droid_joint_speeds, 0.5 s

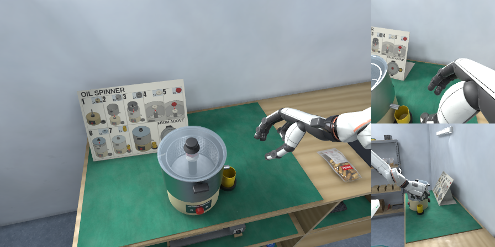R joints 26 6 122 49 52 -74, 578 -39 227, 1 50 -87, 100 0 1, 57, tips 21 27 176, 34 105 178, 9 106 178, -14 57 94, -30 55 85. Torso joints 523. Base. Camera 147 224 789, 70 -2 -71, -7 -100 -4

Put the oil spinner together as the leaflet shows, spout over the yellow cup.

done
